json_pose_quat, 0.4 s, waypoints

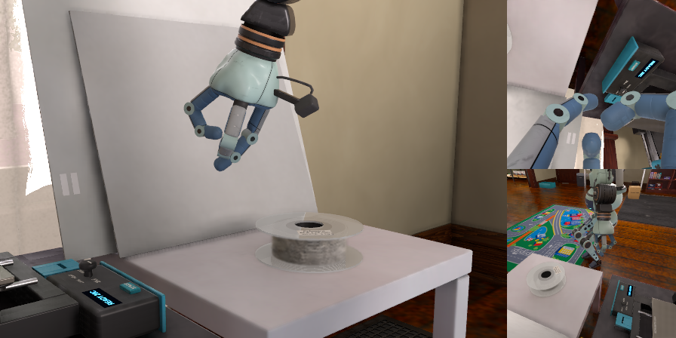R 294 638 213, 18 31 -93, -54 82 17, 10, tips 0 0 147, 17 10 108, -17 10 109. Camera -419 595 304, 99 0 -14, 0 -100 0
{"arm": {"position": [0.294, 0.638, 0.213], "rotation": [0.133, -0.267, 0.946, 0.129], "gripper": 0.010, "thumb": [0.000, 0.000, 0.147], "index": [0.017, 0.010, 0.108], "middle": [-0.017, 0.010, 0.109]}}

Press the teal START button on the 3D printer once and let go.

{"arm": {"position": [0.246, 0.736, 0.125], "rotation": [0.196, -0.383, 0.882, 0.191], "gripper": 0.011, "index": [0.017, 0.010, 0.109], "middle": [-0.016, 0.009, 0.109]}}
